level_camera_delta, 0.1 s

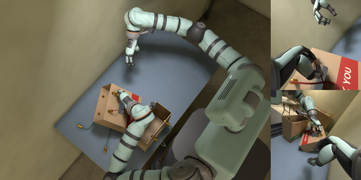R 6 1091 617, 28 94 -20, -55 -2 -84, 32, tips 13 17 105, 17 62 105, 3 62 105. L -54 1145 440, -22 94 26, 62 34 -71, 12, tips 14 -23 90, 15 -57 92, 5 -37 63. Base. Camera 1310, 0 92 39, 100 0 0

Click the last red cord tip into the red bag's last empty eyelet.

R499500500t500500500i501500500m500500500 L450509504502486498499t500500500i500500500m500501498
